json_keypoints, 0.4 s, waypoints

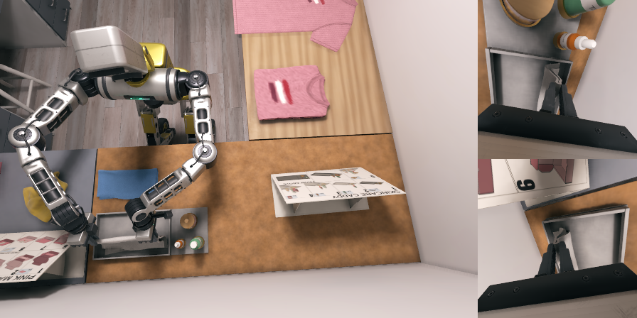R 653 -159 107, 46 3 -89, -89 -6 -46, 9. L 636 70 107, 45 4 -89, 89 7 46, 9. Base. Camera 577 383 1123, -25 1 -97, -2 100 1
{"right": {"points": [598.8, -163.3, 213.6, 666.4, -158.4, 113.5, 640.4, -160.2, 100.1]}, "left": {"points": [581.4, 65.6, 214.2, 649.0, 71.0, 114.1, 622.9, 69.1, 100.7]}, "base": [0.0, 0.0, 0.000]}

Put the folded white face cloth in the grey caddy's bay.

{"right": {"points": [565.6, -166.1, 175.8, 623.8, -161.4, 70.2, 600.8, -163.0, 60.5]}, "left": {"points": [548.7, 64.3, 176.5, 606.4, 68.9, 70.6, 583.1, 67.1, 60.9]}}
